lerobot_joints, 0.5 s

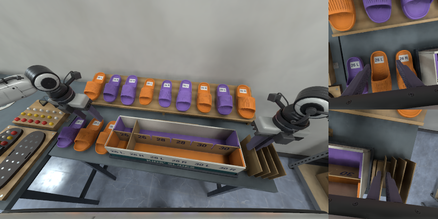R joints 94 81 -108 124 -97 78 -128, 344 -356 88, 0 0 -100, -14 -99 0, 14. L joints 72 65 -80 102 77 -76 28, 488 348 88, 17 -3 -99, -15 -99 0, 77. Torso joints 390. Base. Head 0 50. Camera 147 0 555, 64 0 -77, 0 -100 0
{"right_j1.pos": 94.0, "right_j2.pos": 80.6, "right_j3.pos": -108.4, "right_j4.pos": 123.6, "right_j5.pos": -97.4, "right_j6.pos": 77.7, "right_j7.pos": -128.2, "right_grip.pos": 11, "left_j1.pos": 71.7, "left_j2.pos": 65.4, "left_j3.pos": -79.9, "left_j4.pos": 101.7, "left_j5.pos": 76.7, "left_j6.pos": -76.2, "left_j7.pos": 28.2, "left_grip.pos": 60, "t1.pos": 390.2, "forward.pos": 0.0, "left.pos": 0.0, "turn_left.pos": 0.0, "pan.pos": 0.1, "tilt.pos": 50.0}

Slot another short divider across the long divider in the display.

{"right_j1.pos": 93.1, "right_j2.pos": 80.2, "right_j3.pos": -108.8, "right_j4.pos": 123.8, "right_j5.pos": -99.0, "right_j6.pos": 76.6, "right_j7.pos": -127.3, "right_grip.pos": 0, "left_j1.pos": 71.6, "left_j2.pos": 65.4, "left_j3.pos": -79.9, "left_j4.pos": 101.6, "left_j5.pos": 76.7, "left_j6.pos": -76.2, "left_j7.pos": 28.2, "left_grip.pos": 60, "t1.pos": 390.2, "forward.pos": 0.0, "left.pos": 0.0, "turn_left.pos": 0.0, "pan.pos": 0.1, "tilt.pos": 50.0}
